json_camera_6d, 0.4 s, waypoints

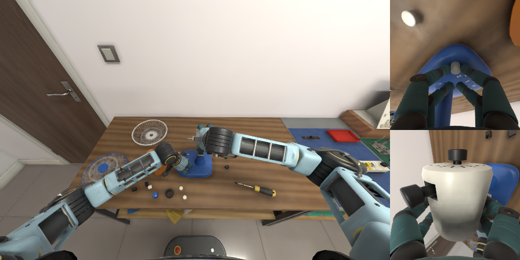R 35 37 573, -14 4 99, -1 100 -4, 81, tips 19 -46 131, 19 52 131, -19 51 132, -19 -46 132. L -50 187 685, 27 44 86, -69 -53 49, 16, tips 19 17 131, 19 -15 131, -19 -10 131, -19 10 131. Base. Head 0 47. Camera 680, 0 -68 -73
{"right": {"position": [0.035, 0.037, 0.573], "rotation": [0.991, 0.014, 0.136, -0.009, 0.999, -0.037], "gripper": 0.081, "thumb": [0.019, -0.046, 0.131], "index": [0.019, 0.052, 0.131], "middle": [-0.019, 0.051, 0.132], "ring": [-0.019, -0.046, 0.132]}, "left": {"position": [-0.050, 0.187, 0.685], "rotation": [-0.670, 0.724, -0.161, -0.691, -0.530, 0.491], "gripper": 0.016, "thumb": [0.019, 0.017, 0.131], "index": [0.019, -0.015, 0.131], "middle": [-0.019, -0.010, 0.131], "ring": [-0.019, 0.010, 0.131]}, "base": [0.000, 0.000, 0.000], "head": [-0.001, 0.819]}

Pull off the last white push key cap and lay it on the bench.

{"right": {"position": [0.035, 0.036, 0.571], "rotation": [0.991, 0.014, 0.136, -0.009, 0.999, -0.034], "gripper": 0.067, "thumb": [0.019, -0.007, 0.123], "index": [0.016, -0.011, 0.111], "middle": [-0.022, -0.013, 0.112], "ring": [-0.022, 0.013, 0.112]}, "left": {"position": [-0.050, 0.187, 0.684], "rotation": [-0.671, 0.724, -0.158, -0.691, -0.533, 0.488], "gripper": 0.000, "thumb": [0.019, -0.009, 0.117], "index": [0.019, 0.022, 0.107], "middle": [-0.019, 0.027, 0.105], "ring": [-0.019, -0.026, 0.105]}, "base": [0.001, 0.001, 0.000], "head": [-0.002, 0.819]}
